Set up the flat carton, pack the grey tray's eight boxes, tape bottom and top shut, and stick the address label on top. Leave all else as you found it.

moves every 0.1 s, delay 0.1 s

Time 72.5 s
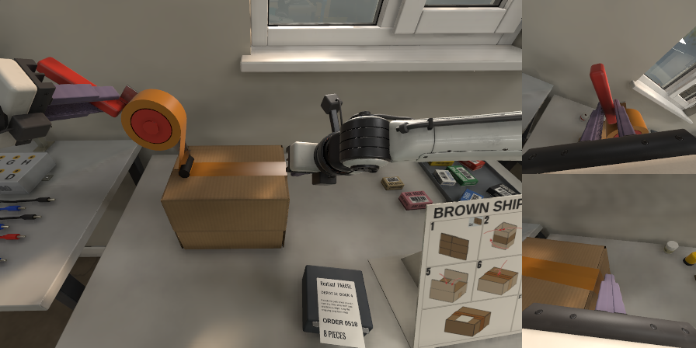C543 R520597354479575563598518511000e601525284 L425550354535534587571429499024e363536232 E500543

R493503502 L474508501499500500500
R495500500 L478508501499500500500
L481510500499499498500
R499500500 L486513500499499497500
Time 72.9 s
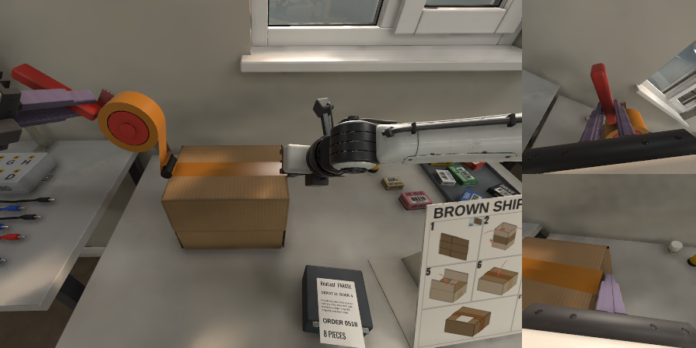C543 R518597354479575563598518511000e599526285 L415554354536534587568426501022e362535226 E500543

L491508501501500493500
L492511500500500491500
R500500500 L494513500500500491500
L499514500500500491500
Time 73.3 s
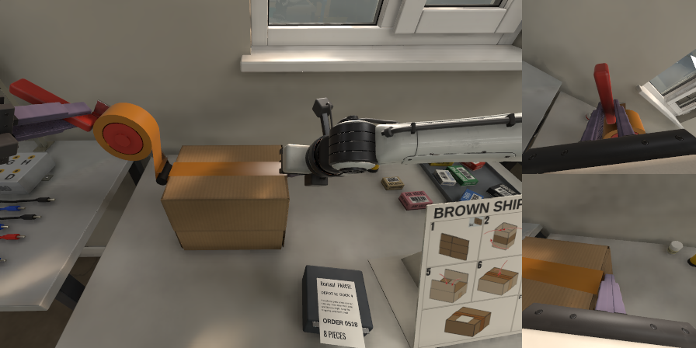C543 R518597354479575563598518511000e599526285 L412559354539530587560420500022e362535224 E500543

L502514500500499490500
L502516499500499492500
L503518499500500494500
L504513500
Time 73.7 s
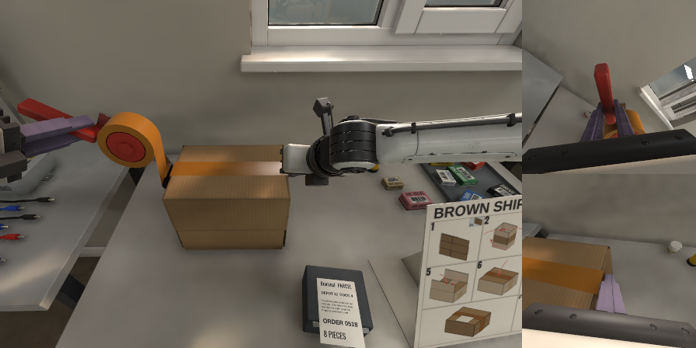C543 R519597355480575563598517511000e599526285 L411566354540526588553415501022e362535224 E500543

L505506501
L505502501
L506502501500501496500
L507502501e501503504
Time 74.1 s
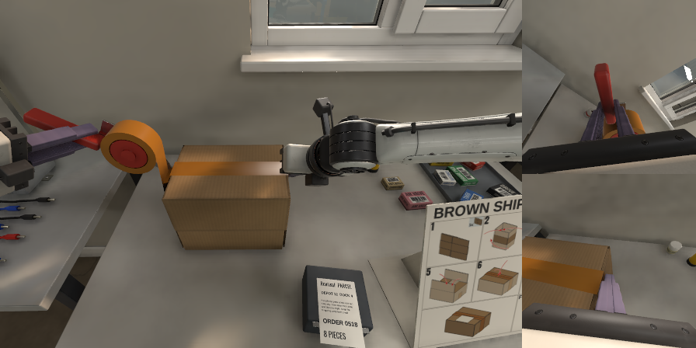C543 R519597355480575563598517511000e599525285 L411570354541526588552415501022e362536225 E500543

L507501500e501503503
L506501500
L507498500500501498500e501500503
L509494500500501500500e501499503
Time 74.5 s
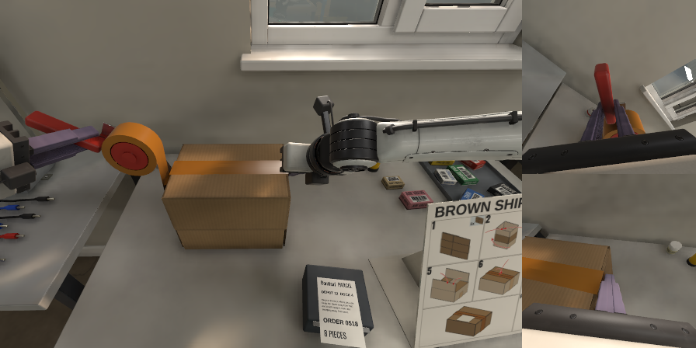C543 R519597355480575563598517511000e599525285 L411571354540527588553415501022e362536225 E500543

L512491500500502502500e501500503
L512490501500501503500e501501503
L515489501500501505500e501502504
L517486500500500507500e501503505
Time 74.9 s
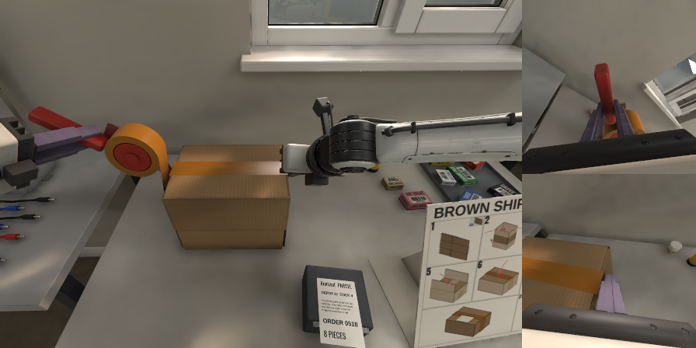C543 R518597355480575563598517511000e599525285 L415567354538532587563422501022e362536226 E500543

L519484500500500510500
L524482500501501514500
Re500499500 L525482500501501516500e506532520
L518487500501500510500e506532517
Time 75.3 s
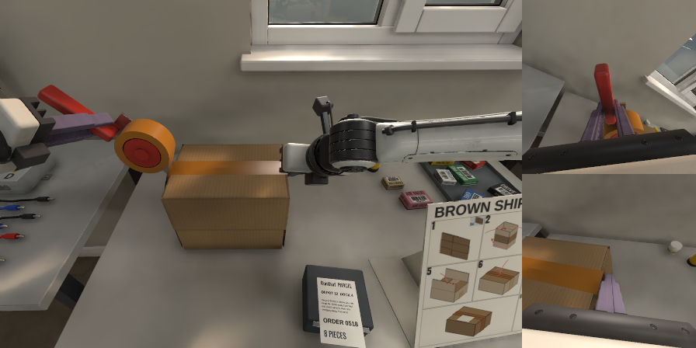C543 R518597354480575563598517511000e599525285 L424561355530539587579439501022e363540232 E500543

L511493499500500505500
L504496499500500501500
hold
hold
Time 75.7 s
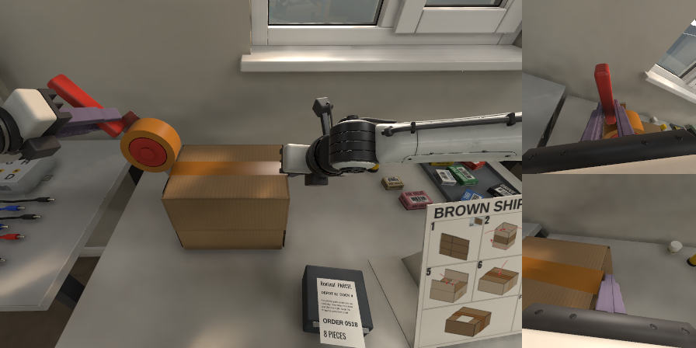C543 R518597354480575563598517511000e599525285 L425560354528541587582442501022e365547235 E500543

L501499500
R501500500 L499498500
R504499500 L493497500
R509496499 L484493500500500497500
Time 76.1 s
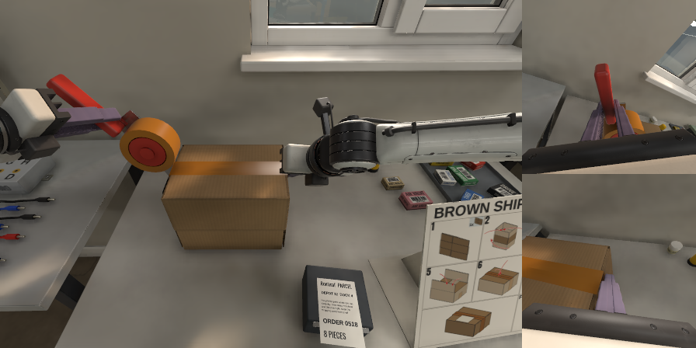C543 R519597354479575563598518511000e600525285 L423559354529540587581441501022e364546234 E500543

R515488496 L475484499500500495500
R517479493 L472473499501500493500
R515469490 L474460499501499490500
R511468487502499500526 L481459497498499487500
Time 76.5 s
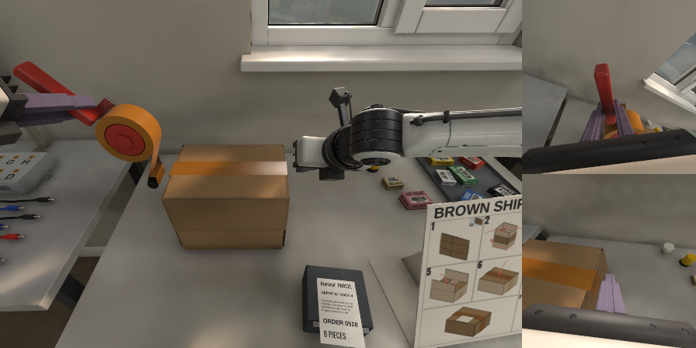C543 R525588352479575563598518511000e607521280 L413549354533538587575434500022e362537227 E500543

R504475487506496501500 L497472491493501485500
R495482490511494503540 L515492483486502484500
R485482494517494505540 L533512474480504485500
R479477496521495508540 L544527465476506486500
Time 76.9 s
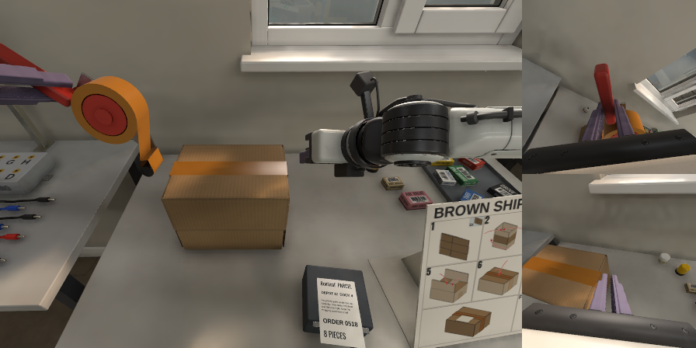C543 R522577347470559575595519523042e613522275 L421546345547548574558420516022e363537228 E500543

R476466498523497512540 L546538459473506489500
R478460499523499514540 L544543456472506492500
R482462500522500515540 L540548456472504495500
R486472500520500514535 L534551456472503496500
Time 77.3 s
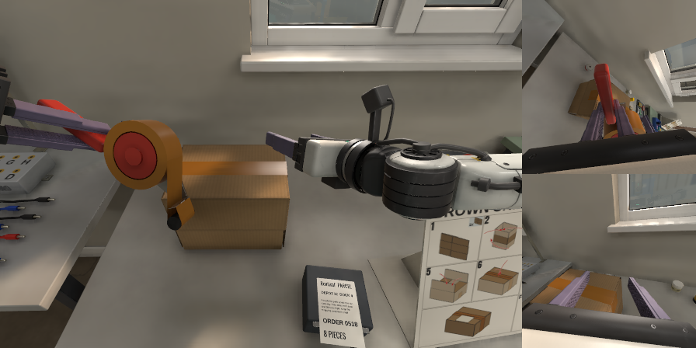C543 R513562347460524588590529533120e614532275 L439566326556569546552427544022e364542233 E500543

R491492497518499510500 L528554457471502498500
R493513492516498504500e497534500 L524557459470500500500
R496534486511496498500e497530497 L520559462470498501500
R497547482507495494500 L516561465471497503500
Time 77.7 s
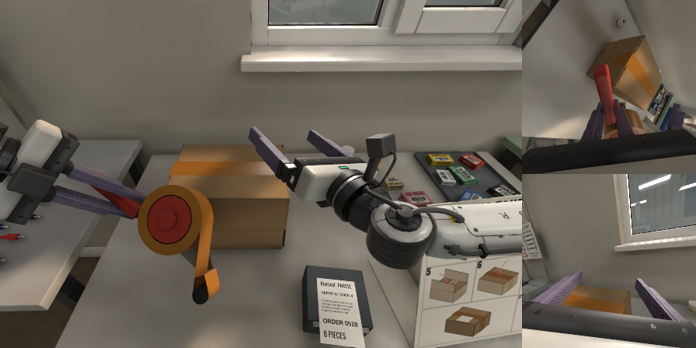C543 R511570342455506589587525542125e613545275 L448591309555583513552455572022e367550240 E500543

R498553478505494492500 L513562466472496504500
R498553476503493490500 L511562469473496505500
R499549476501494490500e502515493 L508560472476496506500
R499541478500494491500e500509496 L506556476480497506500
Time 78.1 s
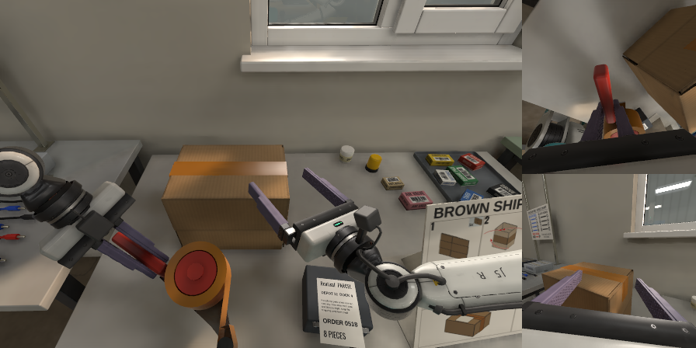C543 R510592332448509585585511551125e614556271 L452619295546587483550491586022e373563248 E500543

R499526485500496494500 L503548484487498504500
R500513493 L501539492494499501500
R499505497499499499500 L500528497e503507498
L500519499e502503500
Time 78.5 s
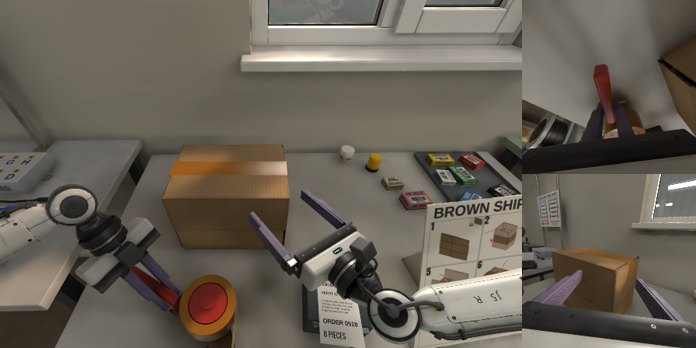C543 R510598329446512583584508553125e614558270 L453635292543587476549500587022e377569250 E500543

R501499500500500500500 L500510501500500499500
R501500500 L501506500500500500528
hold
L500502500
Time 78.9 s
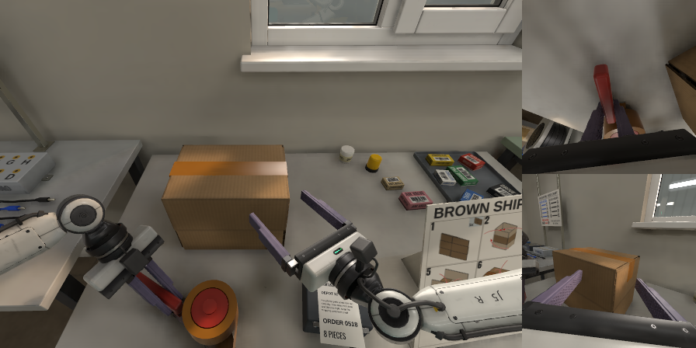C543 R510598329446511584584508553125e614557270 L453638292544586475549501587022e378570250 E500543

hold
hold
hold
hold
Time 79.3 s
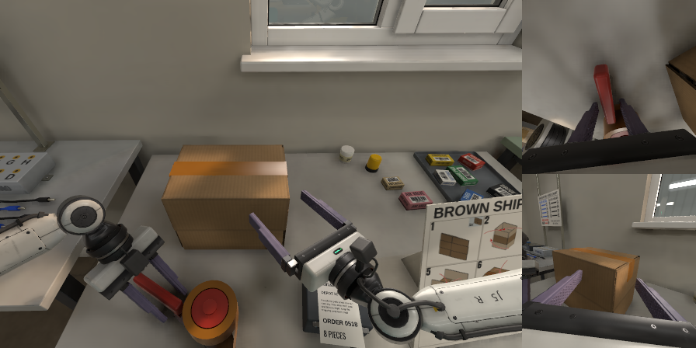C543 R510598329446511584584508553125e614557270 L453638292543587476549500587050e378570250 E500543

hold
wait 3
L500500499
hold
hold
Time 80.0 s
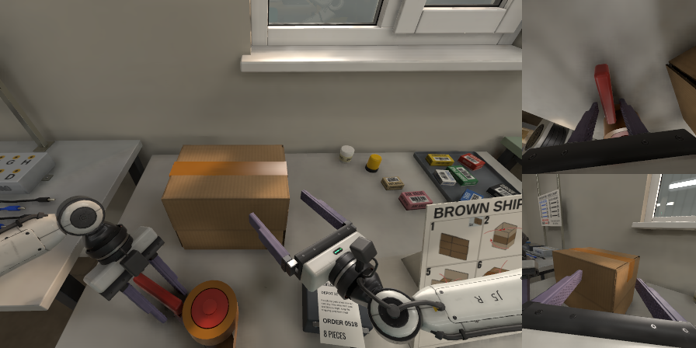C543 R510598329446511584584508553125e614557270 L453638292543587476549500587050e378570250 E500543

L500493500
L500485500
L500474500
L497465501501500501506
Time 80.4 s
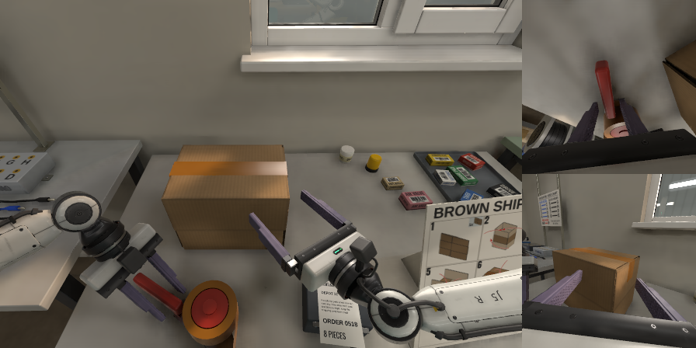C543 R510598329446511584584508553125e614557270 L453629292543587476549500587050e377568250 E500543

L486466506504499504500
L474472513509498508518
L461482523516497513500
L454489534522497516514
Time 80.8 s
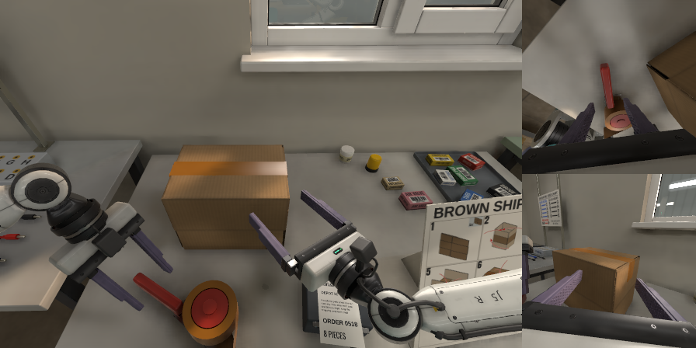C543 R510598329446511584584508553125e614557270 L442619298532594491547493588068e372559247 E500543

L460487543525497515500
L471481549528497512514
L484474554530498508500
L495468556531500505513
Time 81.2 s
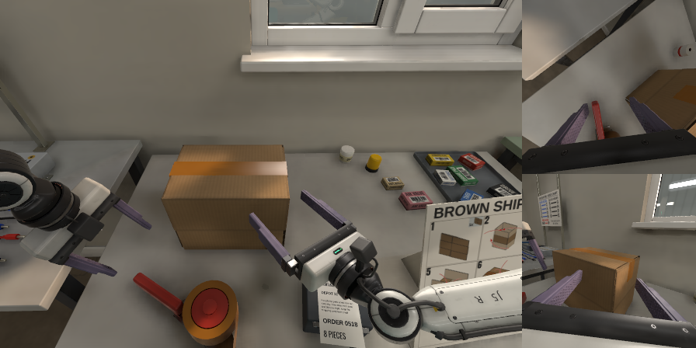C543 R510598329446511584584508553125e614557270 L429611319515594532547465581096e368554243 E500543

L504463557531501502500
L511459555532501500514
L516455550532502499500
L517453545532503499500
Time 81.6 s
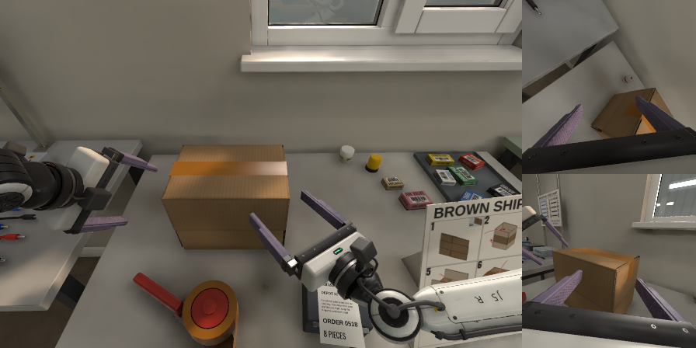C543 R510598329446511584584508553125e614557270 L434590345515565575549429551124e369555244 E500543

L517453539532503500500
L517455531532504501500
L517460521531505504500
L515468512530506508500
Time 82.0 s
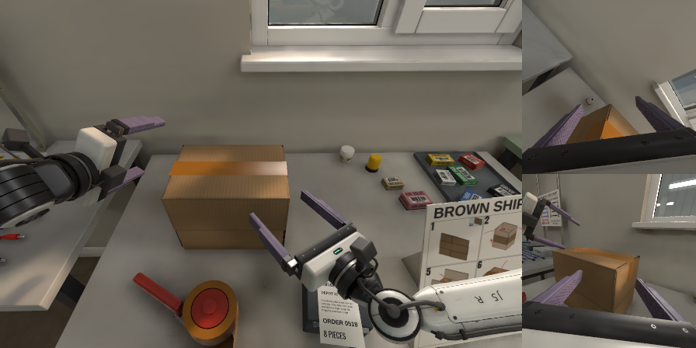C543 R510598329446511584584508553125e614557270 L440574357519530594553417516124e371562244 E500543

L515480501527507514500
L516494491523508518500
L517508482519509522500
L517521476516510525500
